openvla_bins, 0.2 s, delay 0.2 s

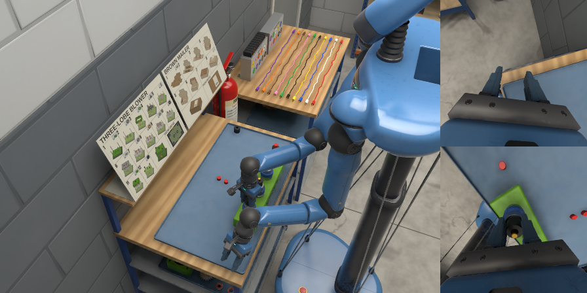R 116 232 1742, 1 70 71, -71 -49 50, 33. L 36 438 1571, -31 83 46, -64 -54 55, 47. Base. Camera 1557, -2 -70 -71

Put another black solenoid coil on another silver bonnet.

128 128 128 128 128 128 139 128 128 128 128 128 128 128 128 128 128
